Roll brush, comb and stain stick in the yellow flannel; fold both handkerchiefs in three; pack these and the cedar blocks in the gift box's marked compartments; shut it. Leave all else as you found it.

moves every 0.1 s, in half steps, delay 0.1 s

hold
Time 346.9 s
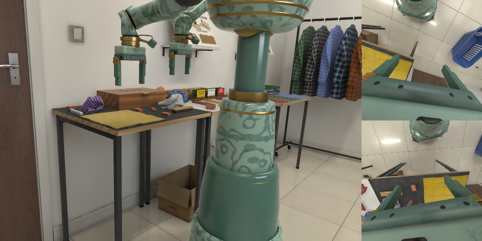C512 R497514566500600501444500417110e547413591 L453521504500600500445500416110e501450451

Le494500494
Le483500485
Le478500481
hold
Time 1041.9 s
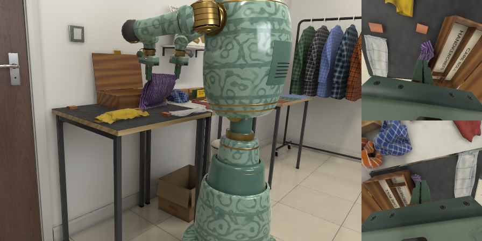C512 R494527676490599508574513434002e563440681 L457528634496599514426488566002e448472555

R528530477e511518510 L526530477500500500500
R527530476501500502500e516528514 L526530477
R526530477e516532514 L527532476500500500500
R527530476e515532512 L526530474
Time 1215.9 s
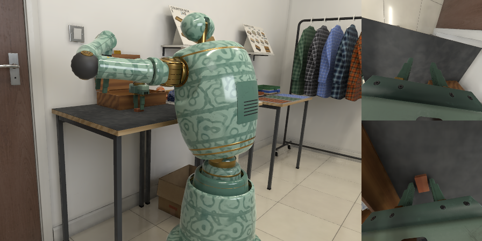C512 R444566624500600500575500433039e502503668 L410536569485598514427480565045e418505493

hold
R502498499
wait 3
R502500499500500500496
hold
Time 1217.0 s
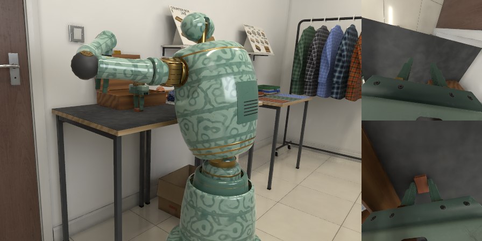C512 R444566624500600500575500433029e502504667 L410536569485598514427480565045e418505493

hold
hold
R500500500500500500496
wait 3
R503486501
R504472502
R505456504
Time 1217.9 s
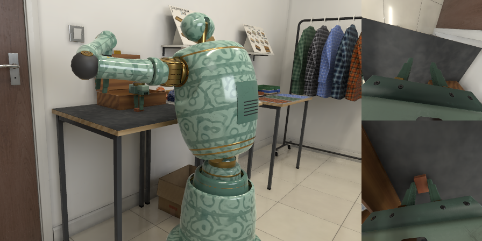C512 R444565624500600500575500433029e502503668 L410536569485598514427480565045e418505493

R508448509
R513448520
R518454529
R522462538
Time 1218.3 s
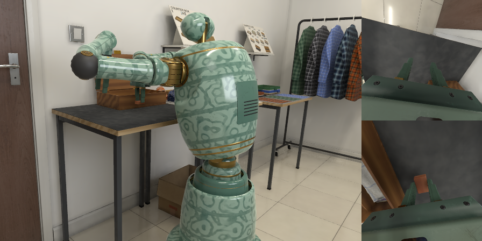C512 R446555626500600500575500433029e505497670 L410536569485598514427479565045e418505493

R525470543502500499500
R527474547
R527474547
R526474545
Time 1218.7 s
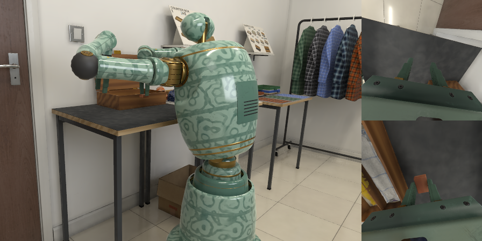C512 R451547636500600501575501433029e512492676 L410536569485598514427480565045e418505493

R524474546
R525476548
R524478549
R520484551
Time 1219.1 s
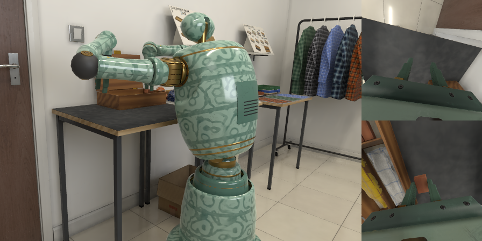C512 R456542646500600501575501433029e520488682 L410536569485598514427480565045e418505493

R517488553
R514490555
R512494556
R512496556
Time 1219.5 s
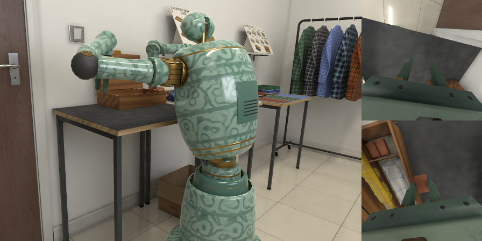C512 R460539658500600501575500433029e527487687 L410536569485598514427480565045e418505493

R513494558
R513494558
R512496556
R512496556
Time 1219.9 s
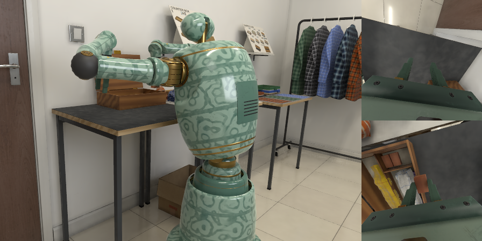C512 R463538672500600501575500433029e533487690 L410536569485598514427479565045e418505493

R510496557
R508506554
R504518552
R499532543
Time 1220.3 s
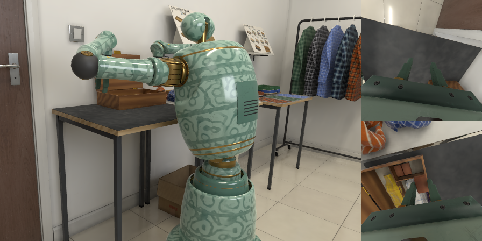C512 R465538684500600501575500433029e537487692 L410536569485598514427479565045e418505493

R497542533
R496544517
R499538506
R500530500
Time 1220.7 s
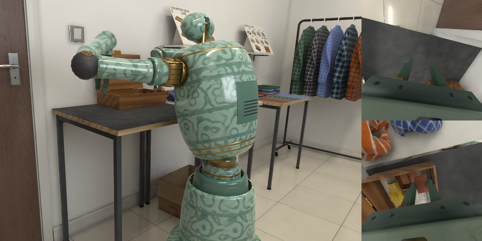C512 R464547692500600501575500433029e537492693 L410536569485598514427480565045e418505493

R502522499
hold
hold
R500498500498500501500
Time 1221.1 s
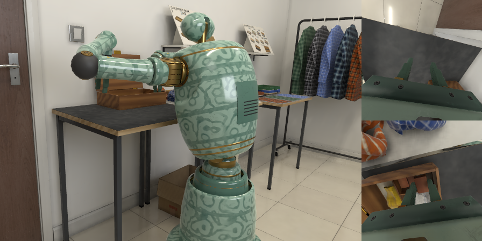C512 R464552692500600501575501433029e537495694 L410536569485598514427480565045e418505493

hold
hold
R501504497
R501508497
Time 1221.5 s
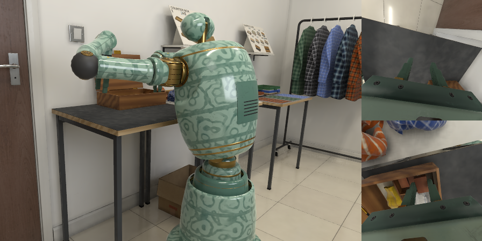C512 R464552692500600500575500433029e537495694 L410536569485598514427480565045e418505493

R500510500
R500510500
R502510499
R502510499
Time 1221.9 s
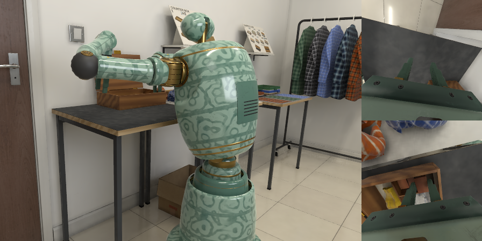C512 R464555692500600500575500433029e537496694 L410536569485598514427480565045e418505493

R502510499
R502508499
R500508500
R500510500
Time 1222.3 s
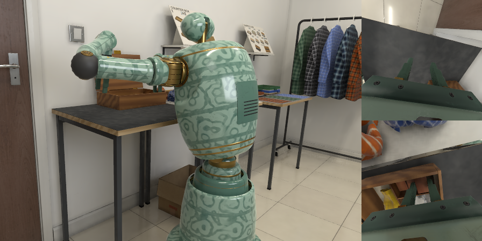C512 R464557692500600500575500433029e537498694 L410536569485598514427480565045e418505493

R502512499
R502510499
R502508499
R502510499
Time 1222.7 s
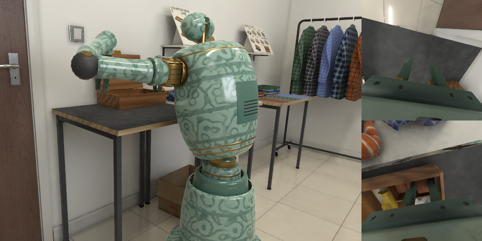C512 R464560692500600500575500433029e537499694 L410536569485598514427480565045e418505493

R500508500
R500504500
hold
hold
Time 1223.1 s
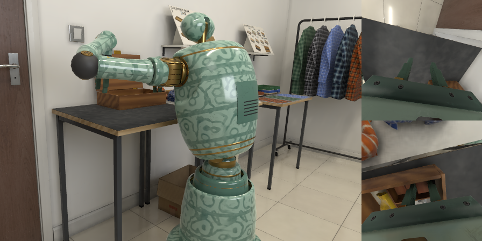C512 R464562692500600500575500433029e536500695 L410536569485598514427480565045e418505493

R500498500500500500510
R500496500500500500505
R500486500
R502472499
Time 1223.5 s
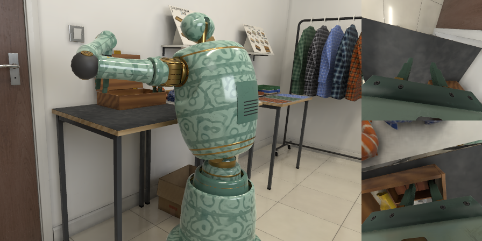C512 R464561692500600500575500433034e536500695 L410536569485598514427480565045e418505493

R500456500
R497444499
R495440496504496502500
R493442493505492504500
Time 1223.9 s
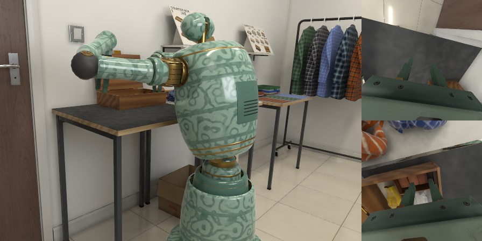C512 R463551692499600501575501434034e536495694 L410536569485598514427480565045e418505493

R488444489505490504500
R482444486506488506500
R478450483510484508500
R476456480514480510500
